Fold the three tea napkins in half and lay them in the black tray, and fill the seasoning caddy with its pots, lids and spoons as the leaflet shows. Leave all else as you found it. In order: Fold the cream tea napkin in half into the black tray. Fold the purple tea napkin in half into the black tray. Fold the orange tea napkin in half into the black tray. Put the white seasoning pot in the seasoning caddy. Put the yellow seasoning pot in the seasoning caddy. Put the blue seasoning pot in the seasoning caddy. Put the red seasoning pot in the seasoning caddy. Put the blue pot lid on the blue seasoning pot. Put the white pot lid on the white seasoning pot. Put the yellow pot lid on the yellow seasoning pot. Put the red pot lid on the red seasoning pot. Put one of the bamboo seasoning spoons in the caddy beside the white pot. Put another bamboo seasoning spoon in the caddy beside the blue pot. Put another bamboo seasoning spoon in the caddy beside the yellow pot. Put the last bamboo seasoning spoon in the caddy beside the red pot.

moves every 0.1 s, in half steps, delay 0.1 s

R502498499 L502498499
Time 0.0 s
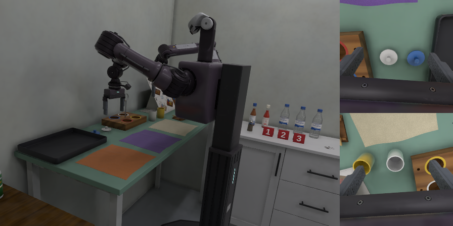C515 R489577657500600500445500417110e562492665 L432591580500600500445500417110e441502508

E490501
E465504
E432507
E403511
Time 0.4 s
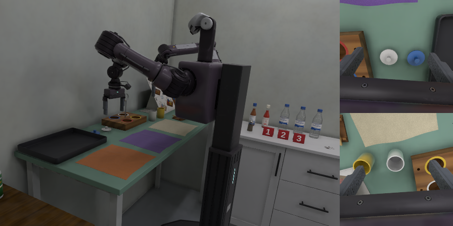C515 R489577657500600500445500417110e562492665 L432591580500600500445500417110e441502508

E387512
E390512
E410510
E444506
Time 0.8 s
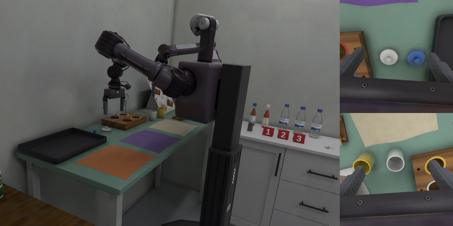C515 R489577657500600500445500417110e562492665 L432591580500600500445500417110e441502508

hold
hold
hold
hold
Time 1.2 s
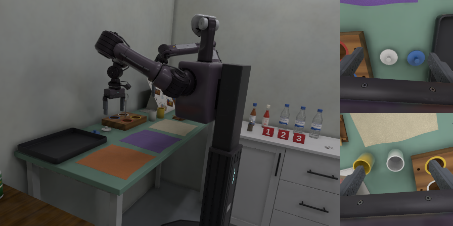C515 R489577657500600500445500417110e562492665 L432591580500600500445500417110e441502508

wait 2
E502501
E517505
E546511
E580519
E609525
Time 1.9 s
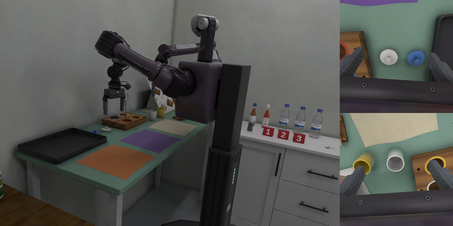C515 R489577657500600500445500417110e562492665 L432591580500600500445500417110e441502508

E625529
E625530
E610526
E580519
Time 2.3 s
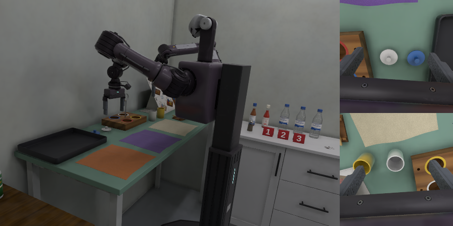C515 R489577657500600500445500417110e562492665 L432591580500600500445500417110e441502508

hold
L501500497
hold
hold
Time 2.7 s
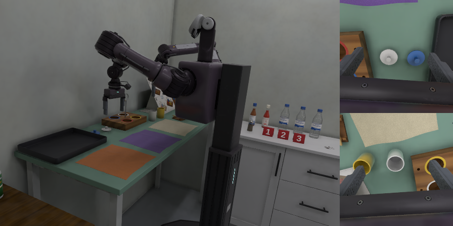C515 R489577657500600500445500417110e562492665 L432591580500600500445500417110e441502508

hold
hold
hold
B499498501
B496489507
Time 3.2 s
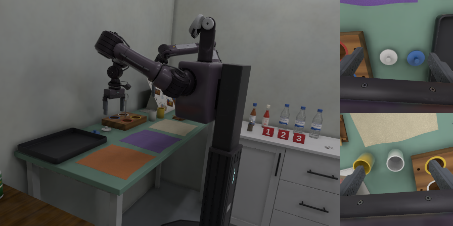C515 R489577657500600500445500417110e562492665 L432591580500600500445500417110e441502508

B491474515
B486461523
B484452528
B483449529
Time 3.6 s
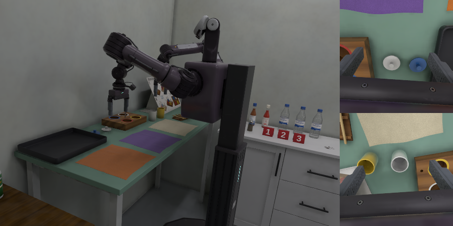C515 R493577661500600500449500414110e566493671 L441591581500600500449500414110e451502510

R502500500 B483451528
B486459524
B491472517
B496487508
